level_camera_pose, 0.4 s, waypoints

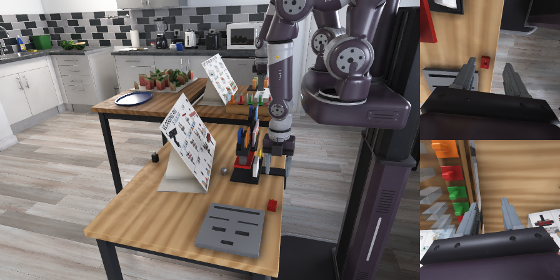R 250 366 1376, -1 100 -1, -13 -1 -99, 43. L 208 484 759, 4 100 0, 93 -4 -35, 54. Base. Camera 607, -2 43 90, 100 3 0
R563591594499600499487499401043 L552621440504600500593496465054 B500500500

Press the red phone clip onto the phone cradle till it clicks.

R562591594499600500487500401043 L548635430500600500594500465054
